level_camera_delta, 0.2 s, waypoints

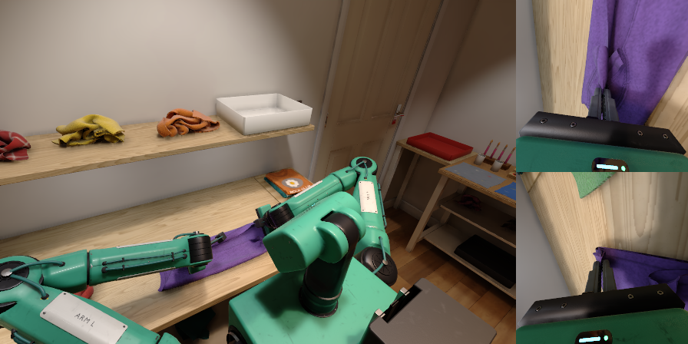R 44 725 816, -36 72 60, 38 70 -61, 4. L -192 707 613, -32 77 56, 38 64 -66, 4. Base. Camera 757, 3 51 86, 100 -7 0

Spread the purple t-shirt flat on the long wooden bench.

R500500500500500500501 L502504498501500500502
